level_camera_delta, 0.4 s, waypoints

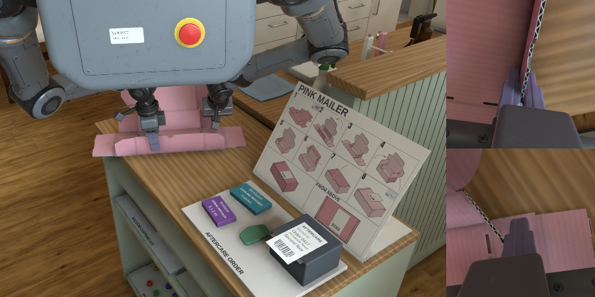R -19 761 1287, -6 86 51, 99 -1 12, 0. L -208 771 1149, 8 100 3, 13 2 -99, 7. Base. Camera 801, 0 56 83, 100 -1 0

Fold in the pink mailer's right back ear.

R453507489497500500500 L496513495499500501493 B500500500
